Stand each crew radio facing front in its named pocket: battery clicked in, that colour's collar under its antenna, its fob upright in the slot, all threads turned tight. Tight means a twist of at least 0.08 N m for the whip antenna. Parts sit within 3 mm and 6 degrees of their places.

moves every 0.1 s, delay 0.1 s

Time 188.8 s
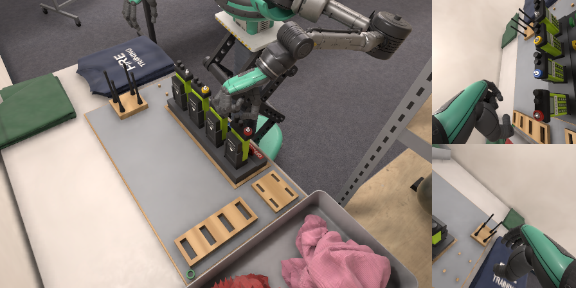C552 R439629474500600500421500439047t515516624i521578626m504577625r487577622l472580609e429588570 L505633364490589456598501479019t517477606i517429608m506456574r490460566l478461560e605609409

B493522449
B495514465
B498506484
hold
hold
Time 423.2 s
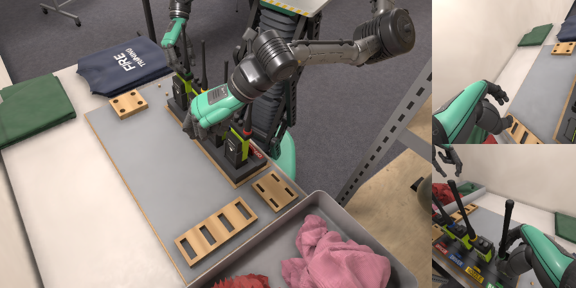C552 R474642432543587476442505419026t515526624i523568626m506567625r490540566l479539559e447588546 L494620346500600501600500510030t515476624i524431626m507431625r490460566l478461559e588591388

R496498496499461499500
R497498495499461499500
R499499495500458500500
R501499494500450500500
R503498494499446499500
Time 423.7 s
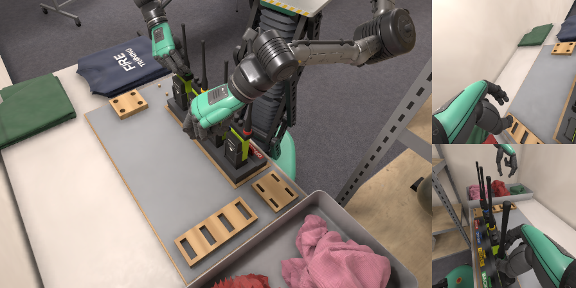C552 R473642431548587511511506401026t515526624i523568626m506567625r490540566l479539560e442589530 L494620346500600501600500510030t515476624i524431626m507431625r490460566l478461559e588591388

R504497494499450499500
R503498496500461500500
R502499499500479500500
R501500501
hold
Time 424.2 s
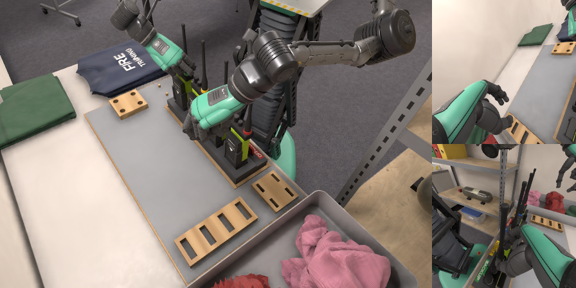C552 R474641430534586538569505428026t515526624i523568626m506567625r490540566l479539560e444592510 L494621345500600501600500510030t515476624i524431626m507431625r490460566l478461559e588591388

hold
hold
hold
hold
hold
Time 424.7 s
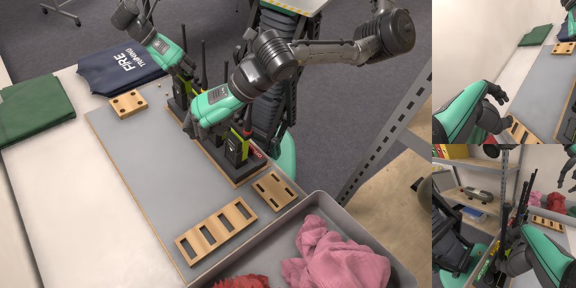C552 R474641430533586538569505428026t515526624i523568626m506567625r490540566l479539560e444592510 L494620345500600501600500510030t515476624i524431626m507431625r490460566l478461559e588591388

R500499501500500501500t500505500i500494500m500495500
Ri500493500
Rt500505500i500493499m500495500
Rt500504500i500493499m500495500
Rt500505500i500494500m500495500
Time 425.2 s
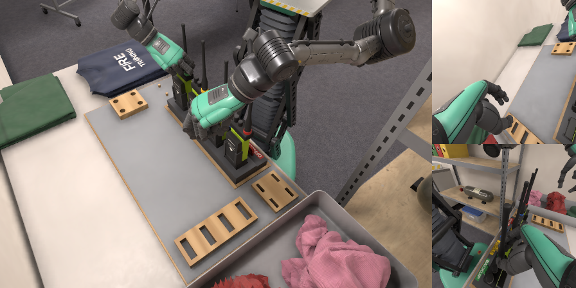C552 R474641430533587538569505428015t515531625i524561625m506562625r490540566l479539560e444592510 L494620346500600501600500510030t515476624i524431626m507431625r490460566l478461559e588591388

Rt500499500i500499500m500494500
R500500500t501509497i499497498m500497498r500500499l500500499
Rt502518494i498493497m499494496r500500497l501500497
R499500501500505500500
R499500501500512500500r500500497l501501497
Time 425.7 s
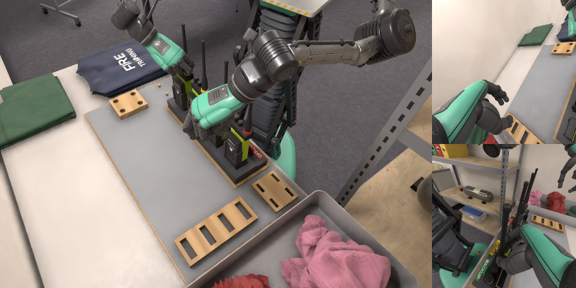C552 R474641430533587538569505428011t515533624i523559625m506559625r490540564l479539558e444592511 L494620345500600501600500510030t515476624i524431626m507431625r490460566l478461559e588591388

R499500502500519500500i499492497m500493497r500500497l501501497e496496525
R499500503500524500500r500500497
R499500504500531500500t503517495i499491497m500492497r500500497l500500498
R499500504499537500500t503517494i498491497r500500497l500500498
R499500505499539500500t503519494m500491496l500500498
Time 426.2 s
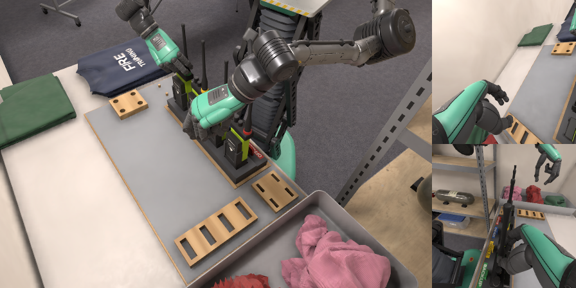C552 R473641431545587521533506406010t514534624i524558625m506559625r490540560l479540554e442589528 L494620345500600501600500510030t515476624i524431626m507431625r490460566l478461559e588591388

R499500505500539500500t504521492i497489496m500490495r500501498l500501498
R500500505500539500500m499488494
R502501504500538499500i498488495r500501499
R503501504500538499500t507520493r500501499l500501499e513507522
R503501504500538500500e518519518
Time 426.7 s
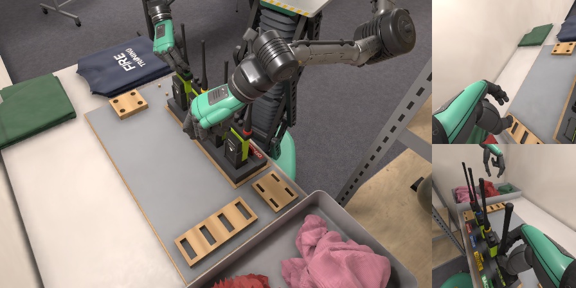C552 R473641431548587487466505406009t511536623i524559625m506561626r490541557l479541552e444585544 L494620345500600501600500510030t515476624i524431626m507431625r490460566l478461559e588591388

R502501504500536500500e520524511
R501501502500532500500t509519493i497488495m500486493r499501499
R500501501500526500500
R500501501500520500500t511518494r499501499
R500500501501512500500
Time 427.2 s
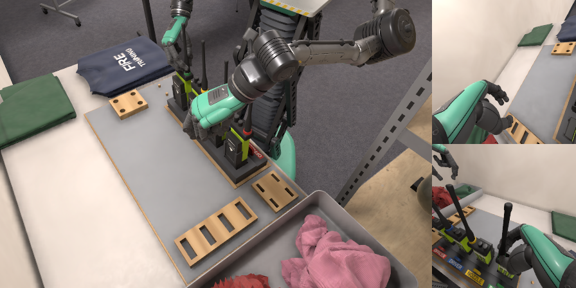C552 R474641432534586463422504437008t510537623i525558625m507562626r490542556l478542551e453596548 L494620345500600501600500510030t515476624i524431626m507431625r490460566l478461559e588591388

Rt513517494i496487495m498484493r500501499
hold
hold
Rt508510497i498493497m500491496
R500500501500500500500t501501500i500499500m501500500
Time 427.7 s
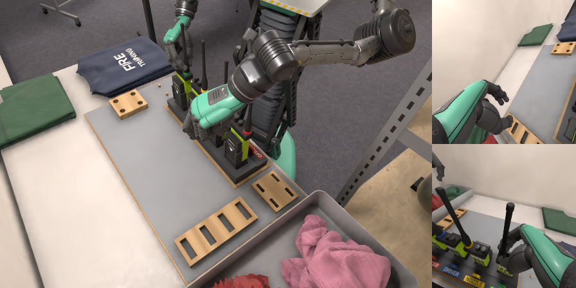C552 R474641432532587462418504443008t510537623i524558626m505561626r490543556l478542551e454597547 L494620345500600501600500510030t515476624i524431626m507431625r490460566l478461559e588591388

Rt500499500i501501500m501502500
Rt500499500i500501500
R500500500t500498500i500501499m501502500
R500499501t500498500i500501499m500503500
R497495504t502492500i500509499m500507499r500499502l500499501
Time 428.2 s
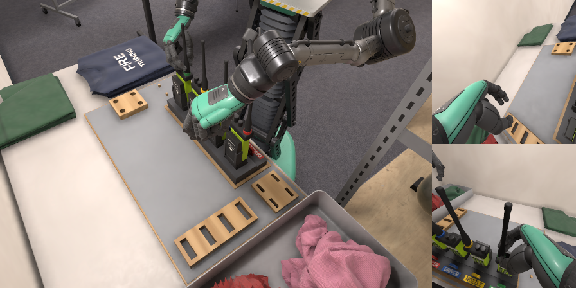C552 R474641432532587462418504443014t510534623i525562626m506564626r490543556l478542551e454597547 L494620345500600501600500510030t515476624i524431626m507431625r490460566l478461559e588591388

R494490507t504492501i499509500m500505500r500498506l501498505
R489482511t504493501m500503500r500499504l500499504
R485476513i499501500r500498504l500499503
R479471515t502498501r500499505l500500502
R476470516
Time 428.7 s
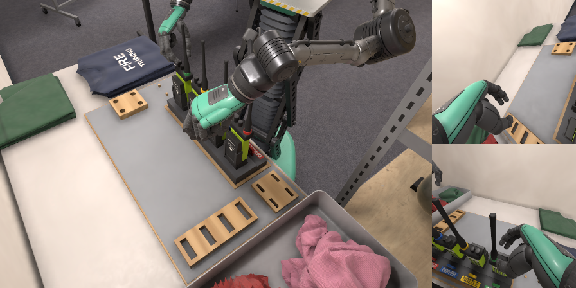C552 R469633437532587461418504443030t514525624i524570625m506570626r490540561l478540555e448585553 L494620345500600501600500510030t515476624i524431626m507431625r490460566l478461559e588591388

R481478519i500499500r500501503l501500502
R489490521
R495501517r500500501l500500502
R499506510l500500502
R501505504
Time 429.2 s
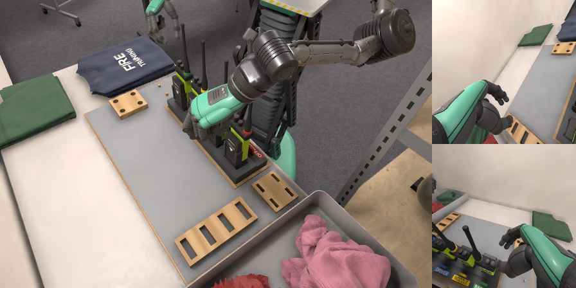C552 R461626446531587461418504442030t515524625i524569625m506570626r490540566l478540558e445564559 L494620346500600501600500510030t515476624i524431626m507431625r490460566l478461559e588591388

hold
hold
hold
hold
R500500501
hold
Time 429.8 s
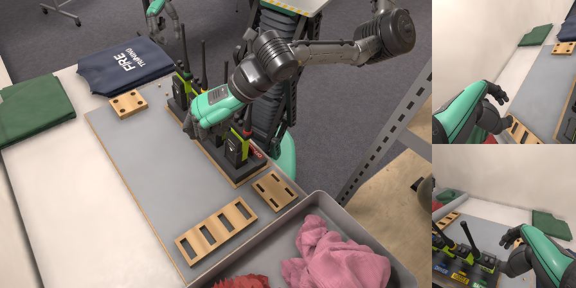C552 R462627446532587462418504442030t515524625i524569625m506570626r490540566l478540559e445564559 L494620345500600501600500510030t515476624i524431626m507431625r490460566l478461559e588591388

R500500500
hold
hold
hold
hold
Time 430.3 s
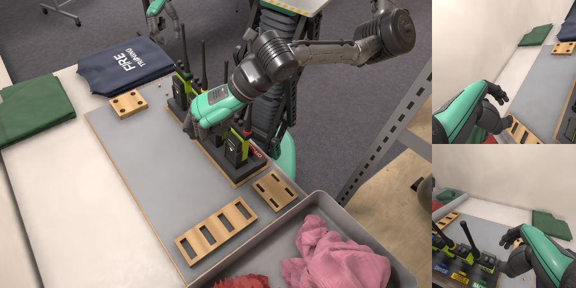C552 R462627446532587462418504442030t515524625i524569625m506570626r490540566l478540559e445564559 L494620345500600501600500510030t515476624i524431626m507431625r490460566l478461559e588591388

hold
hold
hold
hold
hold
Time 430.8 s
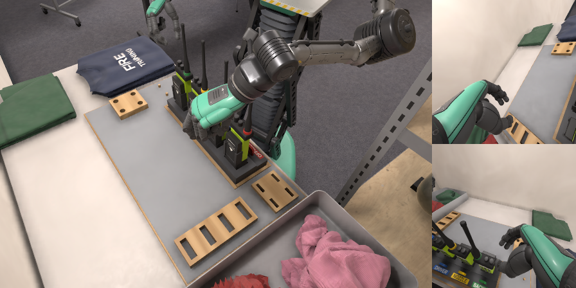C552 R462627446532587462418504442030t515524625i524569625m506570626r490540566l478540559e445564559 L494620345500600501600500510030t515476624i524431626m507431625r490460566l478461559e588591388

done
